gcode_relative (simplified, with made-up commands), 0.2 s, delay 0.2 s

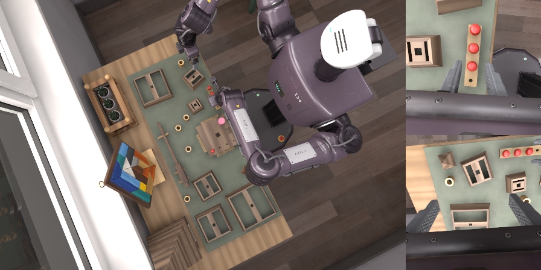R 376 -348 263, 0 0 -100, 0 100 0, 110. L 325 -174 100, 0 -34 -94, -100 0 0, 36. Base. Camera 520 84 1191, -5 -11 -99, -90 44 0

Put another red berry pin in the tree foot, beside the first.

T2 G91 G1 X0.4 Y0.2 Z-19.6
